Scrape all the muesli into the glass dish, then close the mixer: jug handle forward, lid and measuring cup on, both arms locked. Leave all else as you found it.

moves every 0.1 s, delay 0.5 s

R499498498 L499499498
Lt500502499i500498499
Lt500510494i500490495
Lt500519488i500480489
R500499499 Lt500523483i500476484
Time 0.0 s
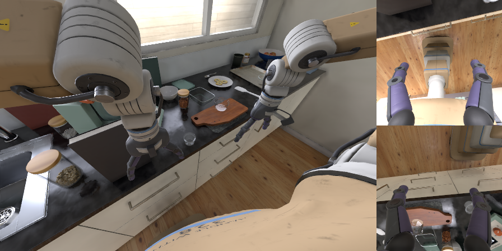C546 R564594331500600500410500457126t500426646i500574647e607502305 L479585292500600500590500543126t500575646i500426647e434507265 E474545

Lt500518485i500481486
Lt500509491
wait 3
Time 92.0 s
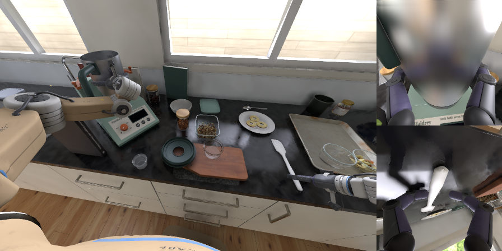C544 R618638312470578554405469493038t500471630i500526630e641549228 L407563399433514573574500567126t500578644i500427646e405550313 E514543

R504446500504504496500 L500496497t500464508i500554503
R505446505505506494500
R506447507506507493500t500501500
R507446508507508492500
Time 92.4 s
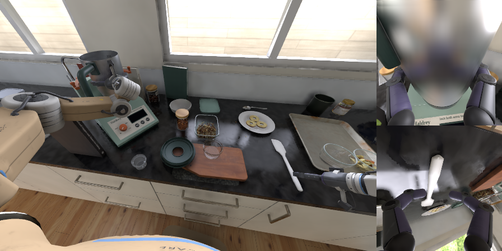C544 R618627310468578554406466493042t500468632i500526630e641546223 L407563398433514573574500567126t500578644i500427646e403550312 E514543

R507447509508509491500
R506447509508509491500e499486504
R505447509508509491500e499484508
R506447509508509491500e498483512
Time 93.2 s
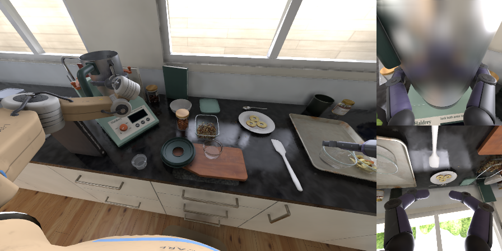C544 R624586315493571570402484507036t500473630i500526630e642536213 L407563398433514573574500567126t500578644i500427646e403550313 E514543

R503476503504504496500
R501487500502502498500
hold
hold
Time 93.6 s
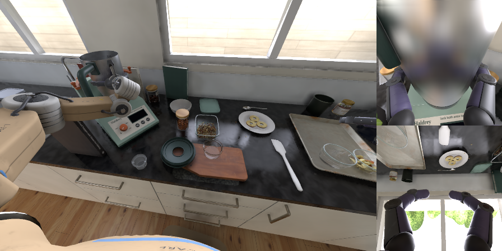C544 R627562320513562578402496519036t500473630i500526630e641529217 L407563398433514573574500567126t500578644i500427646e403550312 E514543

hold
hold
R501499499
R501500499 L502496496
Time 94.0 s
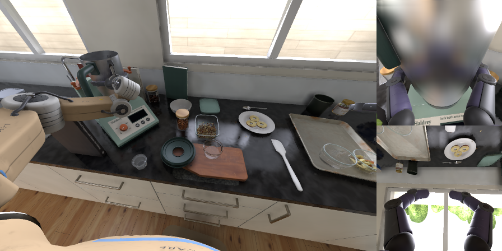C544 R628554322520558579403500524036t500473630i500526630e640524220 L407563398433514573574500567126t500578644i500427646e403550312 E514543

L503496495t500465508i500555503
R501500498
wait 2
L501497496
L502499490
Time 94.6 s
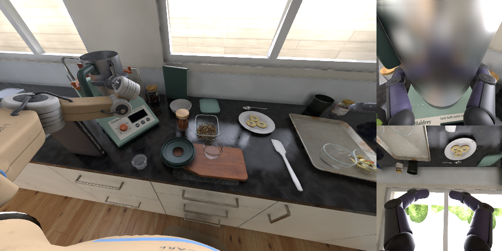C544 R629554322520558579403500524036t500473630i500526630e640524221 L407563398433514573574500567126t500578644i500427646e403550312 E514543

L500502486501501500500
L491506498
L481509514
L473512523
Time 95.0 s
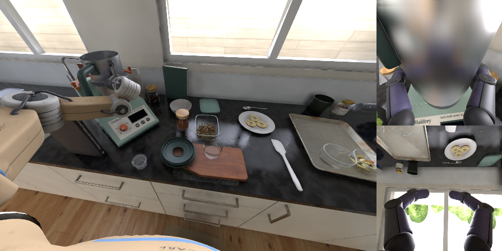C544 R629554322520558579403500524036t500473630i500526630e640525221 L407563398433514573574500567126t500578644i500427646e403549313 E514543

L471513523
L475516519500500501500
L482518513
L492520506e506513497
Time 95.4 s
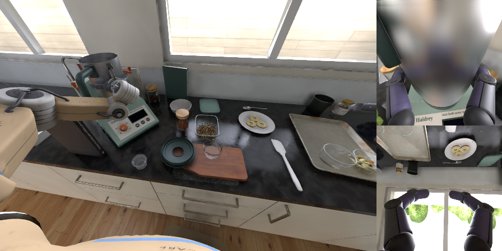C544 R629554322520558579403500524036t500473630i500526630e640525221 L406565396434514574575499566126t500578644i500428646e401548312 E514543

L498523500e506511498
L501524498e508511498
L502525498e510512498
L501524497e511512498
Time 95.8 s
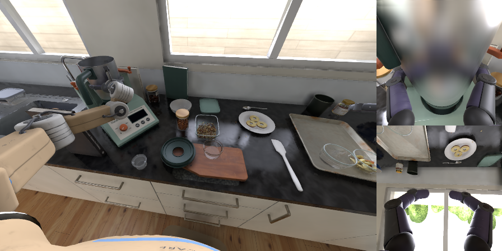C544 R629554322520558579403500524036t500473630i500526630e640525220 L395572406433514573574499567126t500578644i500427646e403565308 E514543

L501523497e511511499
L500518497
L501512498
L501507498
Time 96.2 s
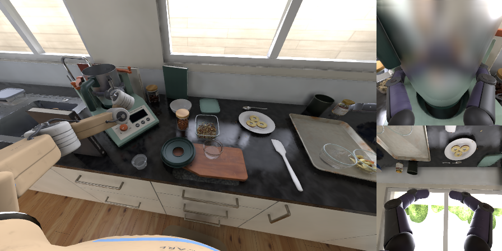C544 R629554322520558579403500524036t500473630i500526630e640524220 L393581409434513574574499567126t500578644i500427646e405570307 E514543

L501505498
hold
L501501497t500466508i500556503
hold
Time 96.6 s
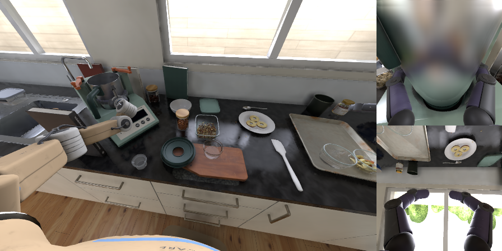C544 R629554322520558579403500524036t500473630i500526630e640525220 L393594409434513574574499567126t500578644i500427646e409575306 E514543

hold
L500504497t500483506i500528506
L500505497499500499500t500499500i500499500
L500505497t500502500i500498500
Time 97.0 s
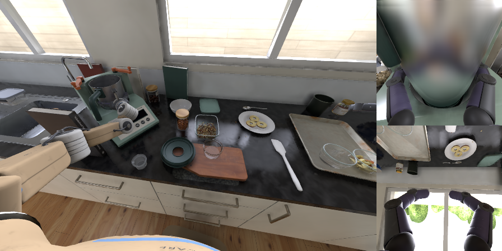C544 R629554322520558579403500524036t500473630i500526630e640525221 L393596409434513574574499567126t500578644i500428646e410576306 E514543

L501503496t500503499i500496499
L508500490t500507496i500490495
L517497484t500512491i500485491
L523495480t500508494i500488492
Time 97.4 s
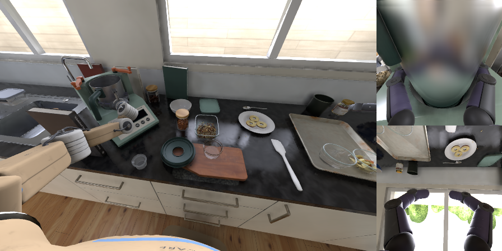C544 R629554322520558579403500524036t500473630i500526630e640525221 L393597409434513574574500567126t500580643i500428646e410577306 E514543

L527494479t500503497e505495505
L530491480t500498501
L532488481t500498501e516486513
L535483483499499499500e518475518
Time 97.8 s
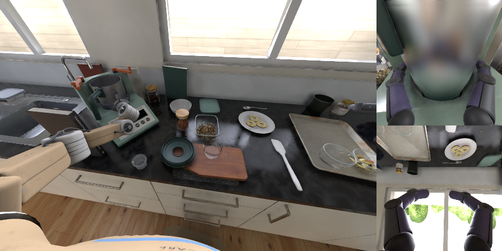C544 R629554322520558579403500524036t500473630i500526630e640525221 L395598407434514574575499567126t500585640i500421644e410577306 E514543

L532476486497499497500e515464520
L526467490493499495500e505460516
L519462493491499493500e495466509
L513466496492499493500e493480505
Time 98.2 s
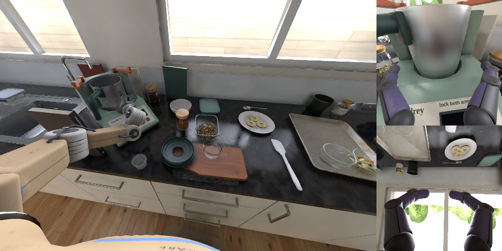C544 R629554322520558579403500524036t500473630i500526630e640524221 L407595399435514574575499566126t500590636i500411637e411575307 E514543

L509474497494500495500e497492501
L504486498e500499499
L501494498499500499500
L499498498
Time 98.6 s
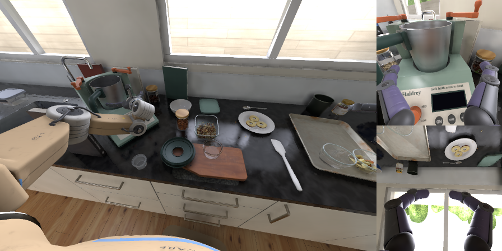C544 R629555322520558579403500524036t500473630i500526630e640525221 L419585395435522573575500566126t500590636i500411637e415561315 E514543

hold
hold
hold
L499499499
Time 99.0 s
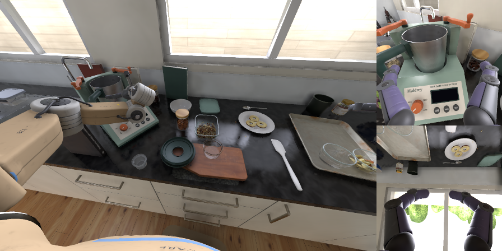C544 R629554322520558579403500524036t500473630i500526630e640525221 L423577394437531571575500566126t500590636i500411637e412555316 E514543

L498499499
L498499499
hold
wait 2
L500501500499504502500t500506494i500493495
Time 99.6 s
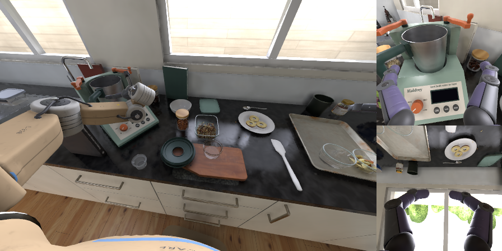C544 R629555322520558579403500524036t500473630i500526630e640525221 L423577394437531571575500567126t500590636i500411637e412555316 E514543

L501502501498508504500
L503504502497513505500t500505496i500494496
L505505503497516506500
L508505503498518507500
L512504501499518506500
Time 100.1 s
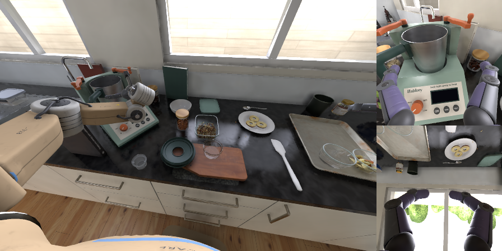C544 R629555322520558579403500524036t500473630i500526630e640525221 L422577395437531571575500567126t500590636i500411637e412555315 E514543

L516502497501518503500
L519500492503519499500
L524500484502517494500
L529502476499515489500
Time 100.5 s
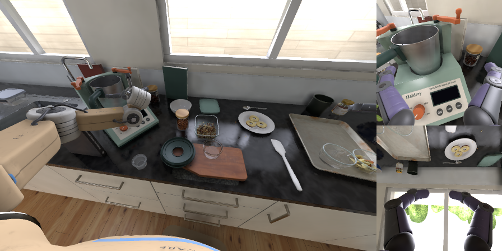C544 R629555322520558579403500524036t500473630i500526630e640525221 L424579396448531579585509553126t500596631i500405633e408561312 E514543

L537504471496513487500
L539507470494511487500
L541515471493510489500
L539524473493510493500
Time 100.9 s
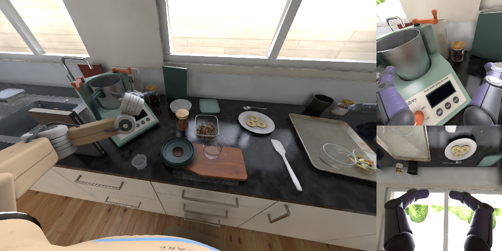C544 R629555322520558579403500524036t500473630i500526630e640525221 L432581396469529591595512528126t500596631i500404633e401573304 E514543

L536532475493510497500
L532537477493510500500e516524480
L531536478493511502500e518524477
L531533477492512503500
